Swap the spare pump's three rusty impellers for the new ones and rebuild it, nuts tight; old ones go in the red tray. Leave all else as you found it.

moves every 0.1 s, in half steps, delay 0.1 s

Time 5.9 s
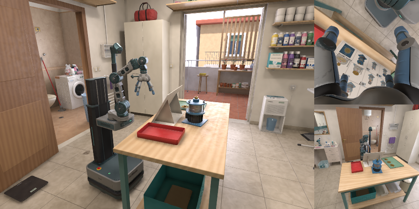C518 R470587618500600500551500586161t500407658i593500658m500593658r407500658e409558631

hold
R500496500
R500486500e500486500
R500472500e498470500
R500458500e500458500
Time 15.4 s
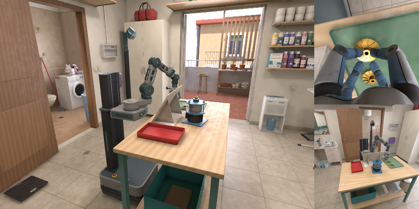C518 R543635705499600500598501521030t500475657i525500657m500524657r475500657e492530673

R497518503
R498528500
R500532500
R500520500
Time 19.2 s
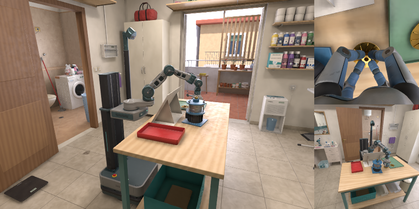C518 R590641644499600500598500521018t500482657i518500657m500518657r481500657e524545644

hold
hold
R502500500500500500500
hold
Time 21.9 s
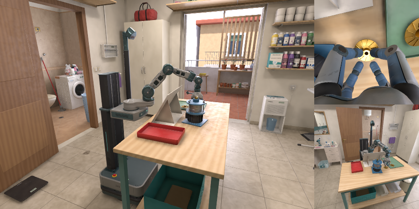C518 R590633644501600500598499521031t500475657i524500657m500525658r475500657e522543644

hold
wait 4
R498470500t500491500i509500500m500509500r491500500
R498434500500498500500t500479500i521500500m500521500r479500500
R494400499500496500500t500469500i532500500m500531500r469500500
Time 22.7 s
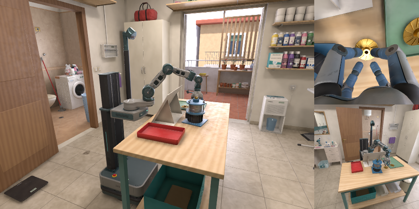C518 R590629644500600500598500521039t500471657i528500657m500529658r471500658e521542644

R490382500500494502500t500464500i538500500m500537500r463500500
R484374502t500463500i540500499m500539499r460500499
R476372501500496502500t500462500i540500499m500540499r459500499
R466372504500494500500t500475500i529500499m500529499
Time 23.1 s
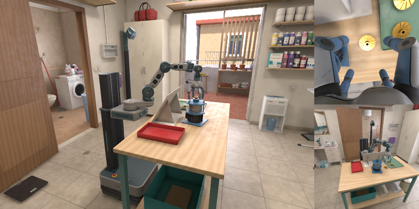C518 R587604644500600500597500524125t500427658i571500658m500570658r429500658e515538643

R456376504500490500500t500486499
R440382505500486502500
R424392509500482502500
R408408508498478502500
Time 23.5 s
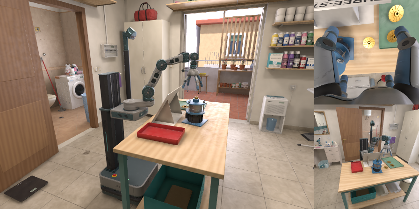C518 R576578645501600500595499532161t500407657i594500657m500593657r406500657e508533643

R392426510498476502500
R379452511500474502500
R372474512500472502500
R367496511500470502500e374494497
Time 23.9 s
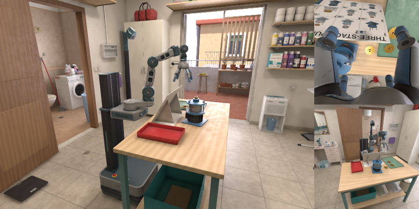C518 R553565647501600500587499549161t500406657i594500657m500594657r406500657e489527643

R369514511501470504500
R377528511499472504500
R390536510498474502500
R412536510500474502500
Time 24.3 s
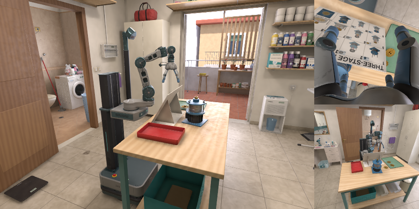C518 R526568650501600500575499566161t500406657i594500657m500594657r406500657e462528641

R436530506501476504500
R466518502
R488506501500496502500
hold
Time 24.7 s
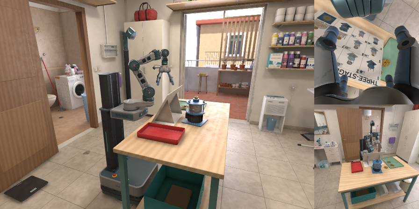C518 R515573651501600500566500575161t500406657i594500657m500594657r406500657e448533638

hold
hold
B499500497
B498500491
